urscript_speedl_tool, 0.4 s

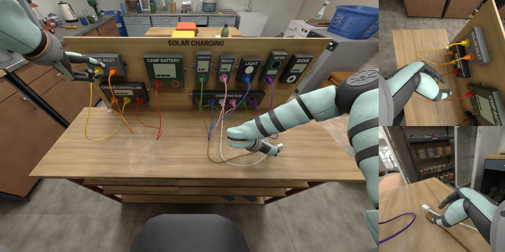R 349 466 284, 60 62 51, 65 0 -76, 12, tips 13 22 105, 13 57 105, 6 37 62. L -260 176 363, 55 46 70, 64 -77 -1, 10, tips 13 -23 104, 13 -56 105, 5 -36 62. Base. Head 0 42. Camera 507, 0 76 65, 100 0 0

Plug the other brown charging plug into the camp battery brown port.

speedl(in_tool([-0.020, 0.001, 0.082, -0.01, 0.00, 0.00]), a=5) # right
rq_move(215) # right
set_thumb([0.000, 0.000, 0.000]) # right
set_index([0.000, 0.000, 0.000]) # right
set_middle([0.000, 0.000, 0.000]) # right
speedl(in_tool([0.000, 0.000, 0.001, 0.00, 0.00, 0.00]), a=5) # left
rq_move(222) # left
set_thumb([0.000, 0.000, 0.000]) # left
set_index([0.000, 0.000, 0.000]) # left
set_middle([0.000, 0.000, 0.000]) # left
set_base([0.000, 0.000, 0.000])
set_head([0.00, 0.00])
